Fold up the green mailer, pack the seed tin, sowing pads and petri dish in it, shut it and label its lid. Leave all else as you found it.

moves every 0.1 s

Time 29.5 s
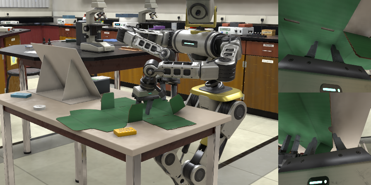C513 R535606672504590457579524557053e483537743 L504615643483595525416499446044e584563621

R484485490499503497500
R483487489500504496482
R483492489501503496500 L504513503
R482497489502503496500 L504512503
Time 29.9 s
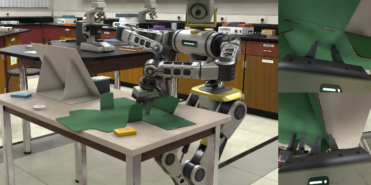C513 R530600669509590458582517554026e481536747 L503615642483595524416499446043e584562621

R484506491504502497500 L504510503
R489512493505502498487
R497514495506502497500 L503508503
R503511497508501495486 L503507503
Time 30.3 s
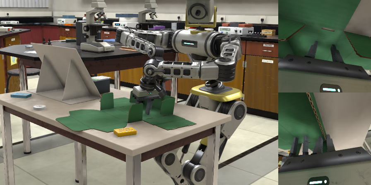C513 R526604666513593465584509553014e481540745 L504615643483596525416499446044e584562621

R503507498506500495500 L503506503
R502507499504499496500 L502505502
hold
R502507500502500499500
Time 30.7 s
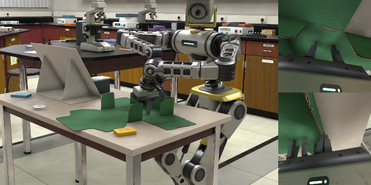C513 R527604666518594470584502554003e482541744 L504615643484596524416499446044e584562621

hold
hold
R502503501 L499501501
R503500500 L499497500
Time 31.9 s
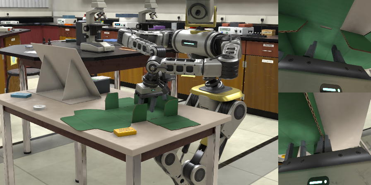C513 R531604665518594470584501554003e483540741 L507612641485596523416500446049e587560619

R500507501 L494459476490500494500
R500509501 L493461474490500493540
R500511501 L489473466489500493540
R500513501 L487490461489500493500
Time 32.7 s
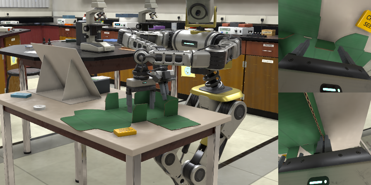C513 R531604664517594470584502554003e484541741 L503606620500600500416500446095e574552623

L508523505
L513506508
L513493508
L514487508501500499496
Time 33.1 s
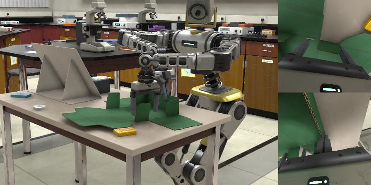C513 R532604665519594470583501555003e483541741 L506608623499600499416498446097e579554621

L514484508
L515485508501500498493
L517488510
L515488510501500499495
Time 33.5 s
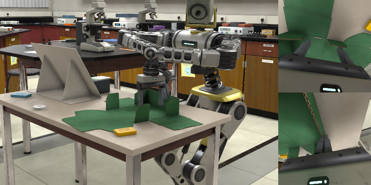C513 R532604665519593470583501555003e483542741 L513601627499600499416499446083e584551619

L515490510
L516493511501500499494
R497512500 L517498511
R497511500 L517502511
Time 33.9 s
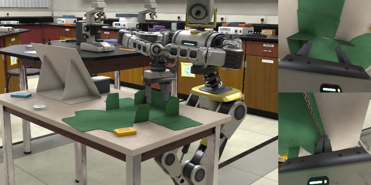C513 R532604665519593470583501555003e483541741 L521598632500600500416500446077e590551617

R497510501 L517506511
R497508501 L516508511
R497507500 L510507508e507500499
R496506499 L505509505e502500500
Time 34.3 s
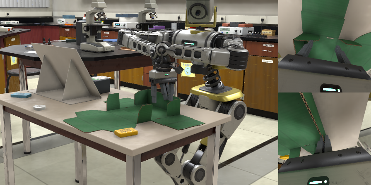C513 R533604665520594471583500556003e483541741 L525599635499600499416499446074e595551616

Le500499500
hold
hold
hold
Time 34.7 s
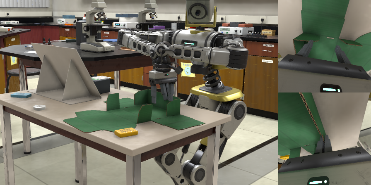C513 R532604665520594471583499556003e483541741 L525599636500600500416500446074e594550616

R497503499501499501500 L501508501503500501500
R500501499500496501510 L500507500505500503500
R503502494498497499500 L500507499506500504500
R508504488495499497500 L500506499505500505500
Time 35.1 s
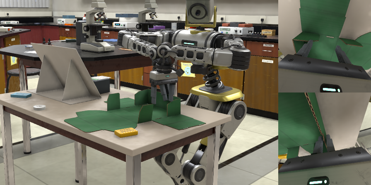C513 R534605664523593470580499560013e483543741 L525599636496600507416500446077e597551616

R510505486494500496500
R509505486494501496500
R509505486493501496500e502506497
R508504487494500496500
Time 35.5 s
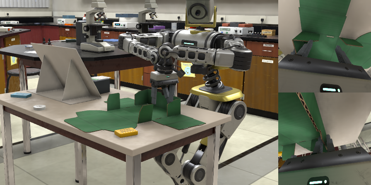C513 R538607658528588462580500559013e484546739 L525600636495599509416500446076e598551616

R505503492496500497500
hold
hold
R500500500
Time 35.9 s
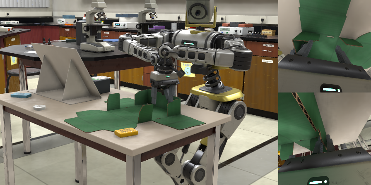C513 R539607657530586459581500559013e485548739 L525600636495599509416500446076e598551616

R500500500500500500487
hold
L500505499500500501500
R498501499500500501500
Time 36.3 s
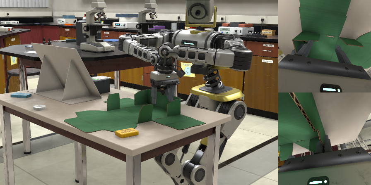C513 R539607657531586460580499560003e485548739 L525599636494599509416500446076e598551616

L499499499499500501518
L497488497
R498501498500502501500 L489486491499500499500
R501500500501502500500 L472490478497499498500
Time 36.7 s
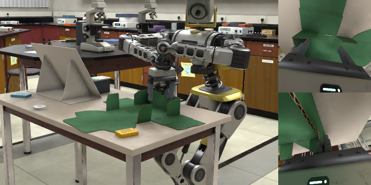C513 R539607656529586459581501559003e485548739 L521595632495600507416500446094e596550616

R500500501501503500500 L463498470495499497500
R500501501501503500500 L460501468494498497500
L468508474495498497500
L481520484
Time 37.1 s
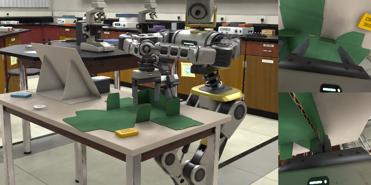C513 R539607656528587458583501556003e485547739 L507597621500600501417501444094e580549620

L493529493
L499531498
L502526501499500500500e502508500
L502517501e502504500
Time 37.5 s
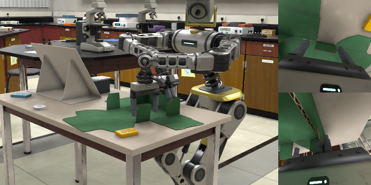C513 R539607656528587458583501556003e485547739 L506609620500600500417500444094e578554621

L501509500e500503500
L500504500e500502500
R500500500 Le501501500
hold
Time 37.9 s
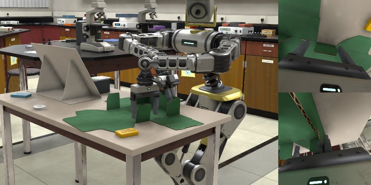C513 R539607656528587459583501556003e485547739 L506610620500600500417500444094e579554621

hold
hold
R500506500 L502500501
R500510500 L504500502
R500512501 L508500504
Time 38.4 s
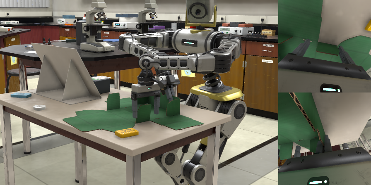C513 R539607656528586458583501556003e485547739 L508610621500600500417500444095e579554621

R500514501 L510499505
R499515501501501499500 L512493506
L513487508501500499496
L514485509
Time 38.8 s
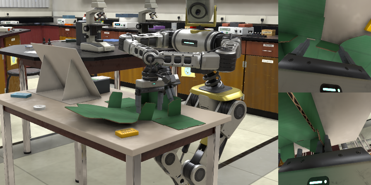C513 R540607657529586459582500558003e485548739 L511606622498600499417497444095e584553619

L516486510501500498493
L518489511
L519492513502500497493
L519495514e510496497
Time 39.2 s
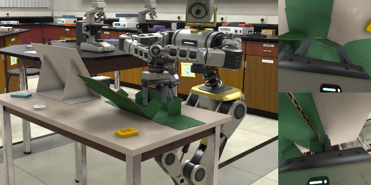C513 R540607657530586459582500558003e485548739 L517598627497600498418496443085e589551618

R496514499 L520498515502500496491e511495497
R496513499 L520503515
R496512499 L519507515
R495510499 L519511515
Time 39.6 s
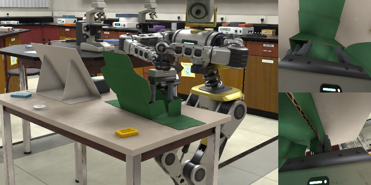C513 R540607657529586458582500558003e485548739 L525597633498600498418497443077e595549616

R495509499 L518513514
R496508499 L511513509
R496507499 L504511504
R496506499501502501500
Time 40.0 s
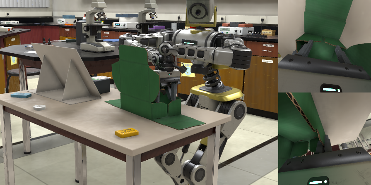C513 R540607657529586458582500558003e485548739 L528598636498600498418497443075e598550616

hold
hold
L501513502
R495506499501502501527 L501515502
R497501501 L502516502
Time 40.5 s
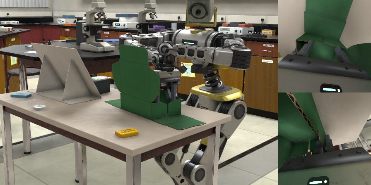C513 R539608657529587459582500557025e485548739 L528598636498600498418497443075e597550616

R498494503501502501500
R494481511503500502500
R487473519505499503540
R482471523506498504540
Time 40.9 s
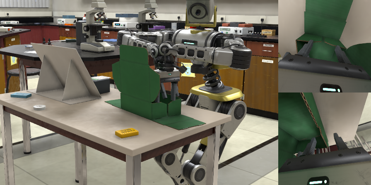C513 R536599663526589463582501557069e483543742 L528599636498600498418497443074e597550616

R479474525507498504540
R472484528508499504534e490482523
R465494530508500505500e490486525
R462500531508500506500e490492526
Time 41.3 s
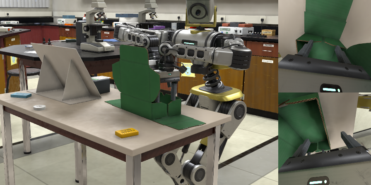C513 R525593674520594472581500558104e478535752 L528599636498600498418497443074e597550616

R461501532509500506500e491494526
R461501533509500506500e492493527
R460500533509500506500e494492526
R461501532509500505500e495493526
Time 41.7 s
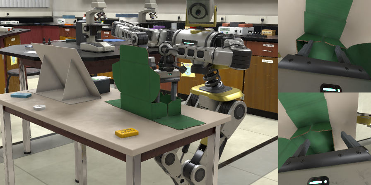C513 R506593690510598485581500558104e474532764 L528599636498600498418497443074e597550616

R461503532508499505500
R461506531507498505500
R461511531506496504500
R461514530505495504500
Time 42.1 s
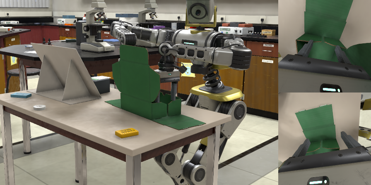C513 R489596704504600494578500562104e472533775 L528599636498600498418497443074e597550616

R461515530505495504500e498505527
R462517528504496503500e499505525
R464520526503497502500e500506521
R468524521502498501500e500509517
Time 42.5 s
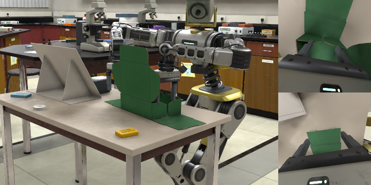C513 R475602715501600499575500566104e472535786 L528599636498600498418497443074e597550616

R474525516501499501500e500512514
R482521510
R491514505
R496507501
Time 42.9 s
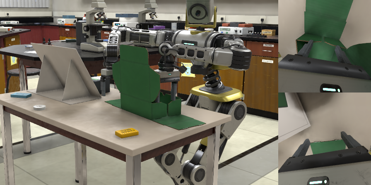C513 R467611720500600500574500567104e471540790 L528599636499600498418498443074e597551616

hold
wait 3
R499501499
R499501498
hold
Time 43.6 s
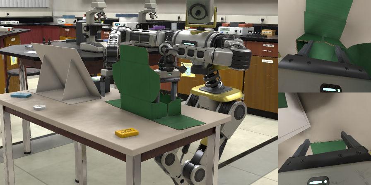C513 R467611720500600500574500567104e471540790 L528599636499600498418498443074e597551616

hold
hold
R500510497
R501517495
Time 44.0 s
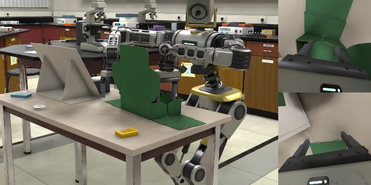C513 R467614719500600500574500567104e471541789 L528599636499600498418498443074e597551616

R502515495
R502508495
R504504492
R505501491
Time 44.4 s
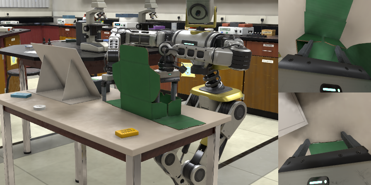C513 R468617717500600500574500567104e471543787 L528599636499600498418498443074e597551616

R504498493499500501500
R502496495497499503500
R502493495493499507500
R502491495491499509500
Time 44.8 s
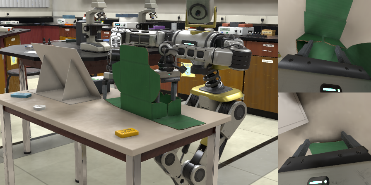C513 R469615716492599494575510565104e471542788 L528599636499600498418498443074e597551616

R503493494493503506500
R504497494497508502500
R502499497499512500500e500495496
R500496499499514499497
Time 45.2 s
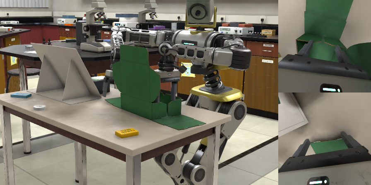C513 R469613717486599493582516555104e471540789 L528598636499600498418498443074e597551616

R501482497499516498500
R503469495499517497496
R508464490499516498500
R511466486500516498500
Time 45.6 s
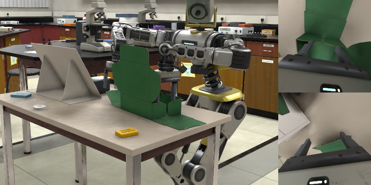C513 R471601715487599496592513536097e472535789 L528599636499600498418498443074e597551616

R514469483500516498500
R516471481499516498494
R519475479499517498500
R520478476500518498494e504484473
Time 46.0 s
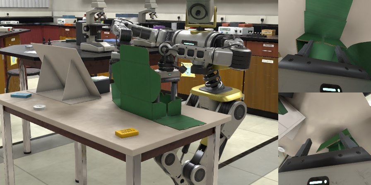C513 R479589708490599499599510514086e473530781 L528599636499600498418498443074e597551616

R522483475500518498500e505485471
R523488476500518499500e506488472
R523494477500518498500
R523497476500518498500
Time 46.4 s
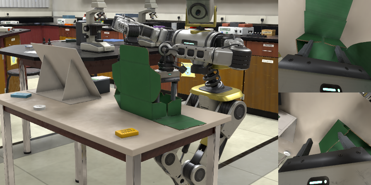C513 R489584698492600501599508487085e475524768 L528599636499600498418498443074e597550616

R522502477499519498500
R521506478499519498500
R519511480499518498500
R517514483499518498500
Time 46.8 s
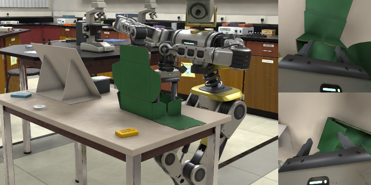C513 R499587690495600502592505461086e478525757 L528599636499600498418498443074e597550616

R515517487499518498500e505503484
R513518490499518498500
R511520493499518499500
R509523496499519499500
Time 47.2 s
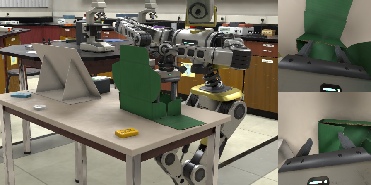C513 R504594686498600501578503437086e480527752 L528599636499600498418498443074e597550616

R508523500499519498500
R504523502499518498496
R496522501500514499500
R487522498500510500500
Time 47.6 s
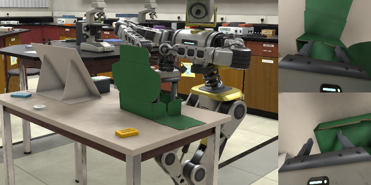C513 R505603687500600500561500421082e479531752 L528599636498600498418498443074e597550616

R482528497e498512500
R482532496500502500493e499514497 L502516501502501498500
R486525497
R491515498
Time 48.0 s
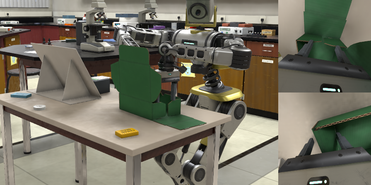C513 R500614686501600500559499419075e478537751 L528599637498600498418498443074e597550616

R495507499
hold
hold
R499501499500500501460
R499501499500500501460
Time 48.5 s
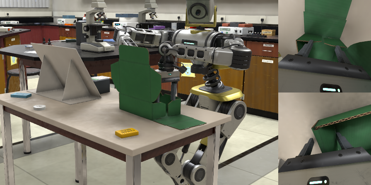C513 R499615686500600499559500419064e478538751 L528599637498600498418498443074e597550616

R499501499501500500460
R498500500501500500470
hold
R499501500
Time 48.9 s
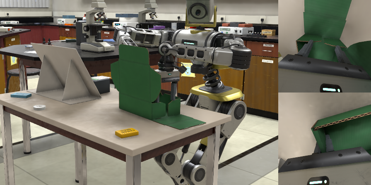C513 R499615686499600500559500419010e478538751 L528599637498600498418497443075e597550616

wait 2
R500500498500501499497
R500500498500501499497
R500500498500501499497
R500501498500501499497
R500501498500501499497
R500503498499500499495 L503513499502498498500
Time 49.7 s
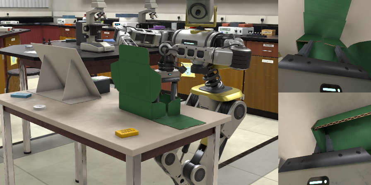C513 R499615686499600500559501419009e478538751 L528599637498600498418497443075e597550616

R500506498500499499500 L503509499502495498500
R500508499500498499500 L506501499502493498529
R500511499500498500500 L511491500
R500512500 L520486497503499501500
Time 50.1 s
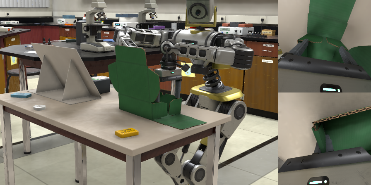C513 R499615686500600500562500421009e478538751 L531596637499600501421500438104e599550616

R500513501 L531488492506500504500
L536497482506501503500
L531505471502503501500
L524511463499504499500
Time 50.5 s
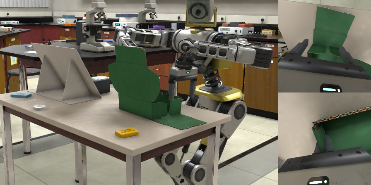C513 R499615686500600500562500421009e478538751 L544594630495600506420500440104e617549616

L520514457497505498500
L517516455496505497500
L516518455496504497500
L514522459497503498500
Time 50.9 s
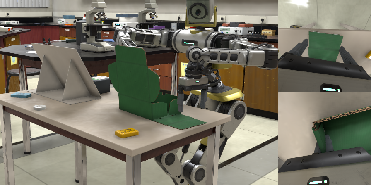C513 R499615686500600500562500421009e478538751 L553602609499600501416500446104e625550618

L511526465
L507524475499500499500
L503518485e500501500
L500510493e500499500
